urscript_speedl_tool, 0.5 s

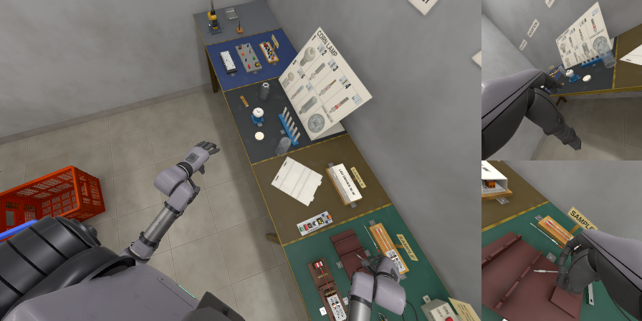R 527 848 -117, -2 100 2, 92 1 40, 0, tips 15 41 108, 21 51 110, 5 44 68, -12 42 60, -27 38 55. L -134 725 283, 18 94 29, -49 34 -80, 96, tips 15 12 123, 26 -105 124, 5 -106 125, -16 -106 122, -40 -102 103. Base. Camera 885, 0 93 36, 100 0 0

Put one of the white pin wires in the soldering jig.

speedl(in_tool([0.002, 0.000, 0.021, 0.00, 0.00, 0.11]), a=5) # right
rq_move(255) # right
set_thumb([-0.001, -0.012, 0.001]) # right
set_index([0.000, 0.013, 0.001]) # right
set_middle([0.000, 0.000, 0.007]) # right
set_ring([0.000, -0.002, 0.007]) # right
set_little([0.000, -0.001, 0.006]) # right
speedl(in_tool([0.000, 0.000, 0.000, 0.00, 0.00, 0.00]), a=5) # left
rq_move(0) # left
set_thumb([0.000, 0.000, 0.000]) # left
set_index([0.000, 0.000, 0.000]) # left
set_middle([0.000, 0.000, 0.000]) # left
set_ring([0.000, 0.000, 0.000]) # left
set_little([0.000, 0.000, 0.000]) # left
set_base([0.000, 0.000, 0.000])
